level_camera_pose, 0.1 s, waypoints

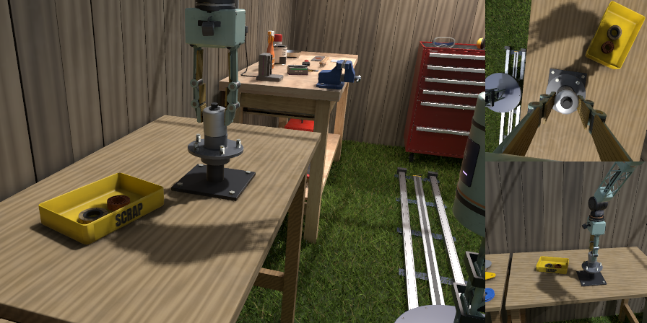R -59 274 1033, 0 100 0, -96 0 30, 57. Base. Camera 460, 1 36 93, 100 -3 0
R485569508500600500404500530057 B500500500

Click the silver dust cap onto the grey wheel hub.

R486571509500600499404500530047 B500499500
